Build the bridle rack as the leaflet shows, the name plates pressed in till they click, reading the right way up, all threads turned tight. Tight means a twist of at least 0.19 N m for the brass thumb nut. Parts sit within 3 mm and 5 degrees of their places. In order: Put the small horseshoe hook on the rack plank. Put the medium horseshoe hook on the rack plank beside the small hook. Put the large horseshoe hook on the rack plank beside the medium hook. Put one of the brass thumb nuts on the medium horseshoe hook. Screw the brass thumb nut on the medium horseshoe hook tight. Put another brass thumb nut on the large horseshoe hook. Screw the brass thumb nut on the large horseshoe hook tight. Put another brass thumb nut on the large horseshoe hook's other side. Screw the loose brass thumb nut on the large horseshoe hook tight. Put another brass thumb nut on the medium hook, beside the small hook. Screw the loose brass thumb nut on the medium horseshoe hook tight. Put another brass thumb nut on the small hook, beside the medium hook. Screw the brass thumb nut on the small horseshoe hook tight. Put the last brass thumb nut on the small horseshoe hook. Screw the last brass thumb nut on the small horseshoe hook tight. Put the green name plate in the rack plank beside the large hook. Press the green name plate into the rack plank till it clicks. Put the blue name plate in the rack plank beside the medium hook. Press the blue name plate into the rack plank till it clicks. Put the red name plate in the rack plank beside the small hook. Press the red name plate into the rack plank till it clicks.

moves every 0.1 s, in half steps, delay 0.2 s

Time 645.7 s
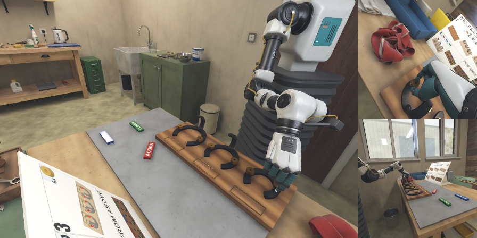C530 R577596331500600500461500408010t516529624i515563625m507545564r490543556l478542551e595565431

hold
hold
R502498500
R502500498
R502502498
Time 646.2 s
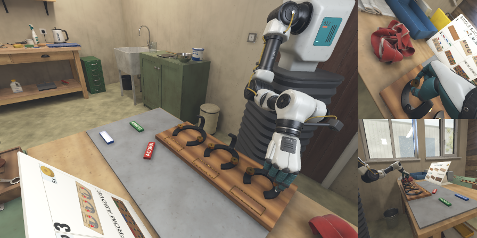C530 R577596331500600500461500408010t515529624i515563625m507545564r490543556l478542551e595565432

R502502500
R502504502
R504504502
R504504502500504500500
R502504502500508500500
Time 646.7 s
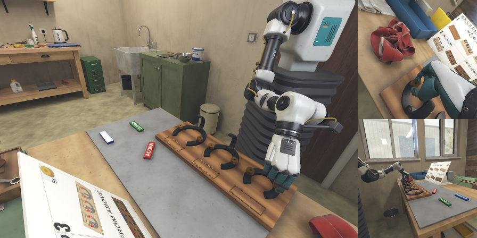C530 R577597331500600500461500408010t515529624i515563625m507545564r490543556l478542551e596565431

R502502502500520500500
R502498502500532500500
R502496502500534500500
R502494502500530502500
R502494502500520502500
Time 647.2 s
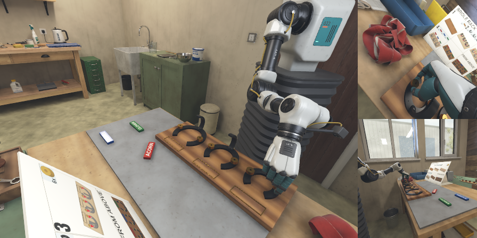C530 R577599331500600500448500415010t515529624i515563625m507545564r490543556l478542551e599565430

R502496502500512500500
R502496502500506500500t501508499i501491498
Ri501492498
Rt502508499
hold
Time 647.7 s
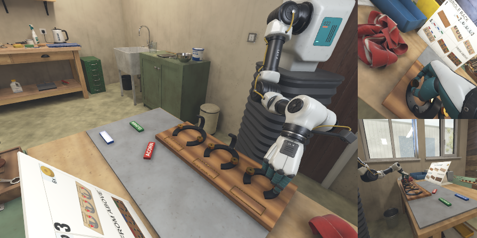C530 R577599330500600500437500422010t514529624i515563625m507545564r490543556l478542551e602565429

hold
Rt501504499i501496499m500500501r500500501l500500501
Rt500496500i500504500m500500502r500499502
Rt498495500i502504500m500500503r500499502l500499502
Rt493497500i506502500m500500503r500499502l501499502
Rt488502500i512498500m500500503r500500502l501499502
Rt486507500i513494500r500500502
Rt491508500i509493500l500500501
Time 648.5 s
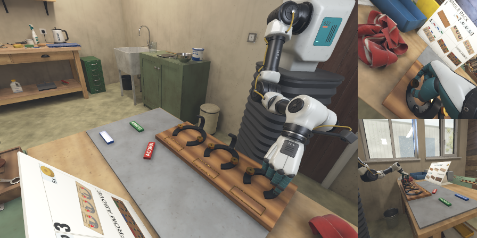C530 R577598331500600500437500422015t512525625i518567626m507544567r490542558l478541553e602565428

Rt498509500i501492499m500500501r500500501l500500501
Rt506510499i496490498m500500501r500500501
Rt509510499i494490497r500500501
Rt509505500i495492498m500500501l501500501
Rt508504500i495493498r500500501
